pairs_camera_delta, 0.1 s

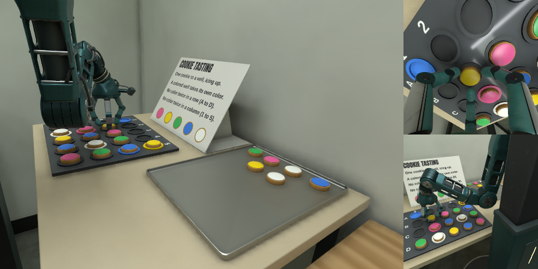R -336 -42 855, -6 94 33, -59 24 -78, 49, tips 0 -32 152, 29 17 152, -29 17 152. Base. Camera 296, 5 -94 -33

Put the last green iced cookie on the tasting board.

position x=+6 y=-11 z=-7 rotation rx=+0.0 ry=+0.5 rz=+0.2 grip=+2 thumb thumb_x=+0 thumb_y=-1 thumb_z=+0 index index_x=+1 index_y=+0 index_z=+0 middle middle_x=-1 middle_y=+1 middle_z=+0 | base forward=+0 left=+0 turn_left=+0.0
